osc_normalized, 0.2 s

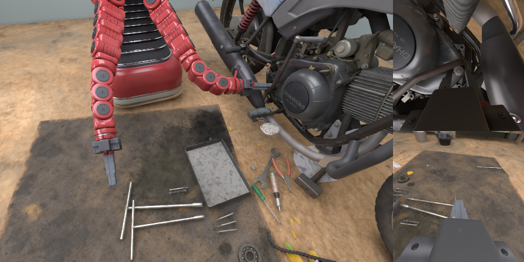R 800 -219 204, 84 -9 -53, -10 -99 0, 0. L 595 498 270, 17 98 -12, -62 0 -79, 32. Camera 1141 -83 794, -59 26 -77, 35 93 4

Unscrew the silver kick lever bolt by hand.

[0.003, -0.005, -0.002, 0.000, 0.000, -0.001, 0.99, 0.010, -0.008, -0.002, 0.003, 0.063, -0.002, 1.00]
